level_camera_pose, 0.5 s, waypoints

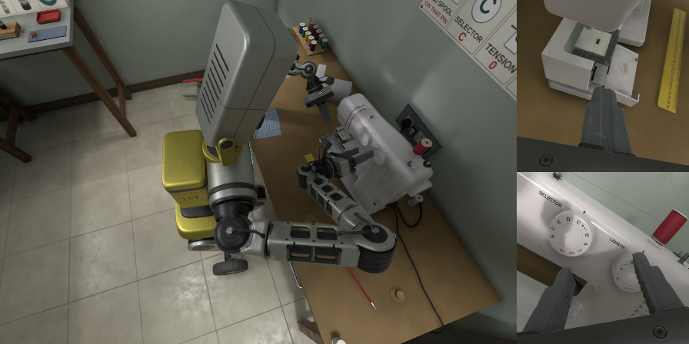R 345 687 421, 90 2 43, 31 -72 -62, 57. L 296 818 669, 43 56 -71, -85 0 -52, 0. Base. Camera 923, 1 89 45, 100 -1 0
R586672355590502543531428438057 L574705417543556429415500448000 B500500500

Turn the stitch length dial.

R596671349591500542516408465057 L567724407540567437416500446000
